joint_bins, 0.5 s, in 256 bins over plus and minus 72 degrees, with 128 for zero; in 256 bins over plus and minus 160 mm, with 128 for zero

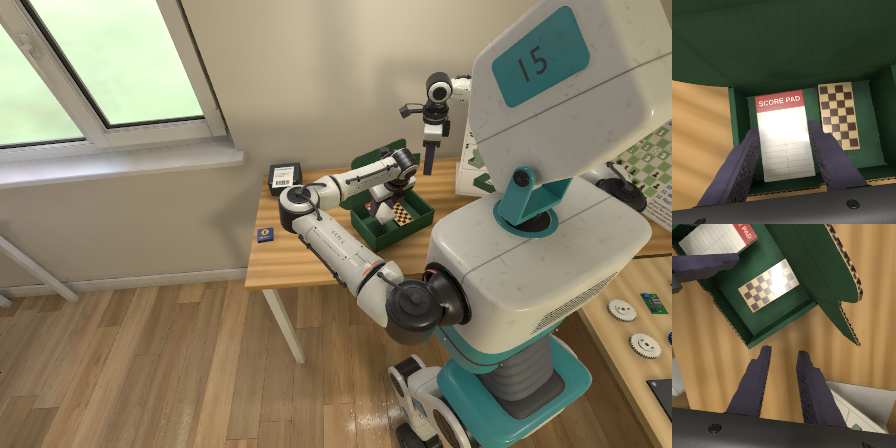R joints 100 32 -87 87 99 -99 7, 497 -150 955, -1 1 -100, 76 -64 -2, 31. L joints 96 18 -98 104 73 -83 90, 489 25 870, 37 1 -93, 4 -100 0, 57. Torso joints 290. Base. Camera -159 433 1648, 63 -24 -74, -45 -89 -9

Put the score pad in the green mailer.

132 119 130 99 127 120 56 67 128 128 128 128 128 128 128 92 128 128 128 128
